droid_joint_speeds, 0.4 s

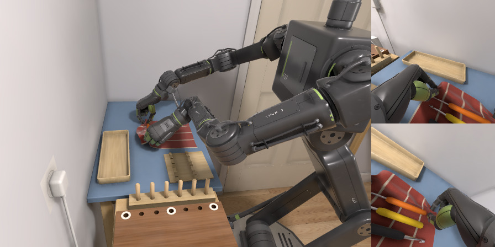R joints 49 46 -66 85 39 -52 43, 572 -264 13, -1 0 -100, 100 4 -1, 0, tips 16 36 122, 17 56 123, 6 44 68, -10 40 61, -21 40 55. L joints 54 -3 -89 74 3 -87 149, 541 -99 38, 49 -38 -79, -61 -79 0, 0, tips 15 -38 125, 16 -52 126, 6 -45 63, -10 -43 56, -22 -42 51. Torso joints 434. Base. Camera 423 676 565, -3 -86 -50, -100 -1 7

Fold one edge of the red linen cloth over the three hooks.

[-0.02, 0.03, 0.00, 0.05, -0.02, -0.01, 0.02, 1.00, -0.001, 0.010, -0.003, 0.000, -0.011, -0.002, 0.000, 0.000, -0.007, -0.001, 0.001, -0.006, -0.002, 0.002, -0.006, 0.00, 0.00, 0.00, 0.00, 0.00, 0.00, 0.00, 1.00, 0.000, 0.000, 0.000, 0.000, 0.000, 0.000, 0.000, 0.000, 0.000, 0.000, 0.000, 0.000, 0.000, 0.000, 0.000, 0.000, 0.000, 0.000, 0.000]
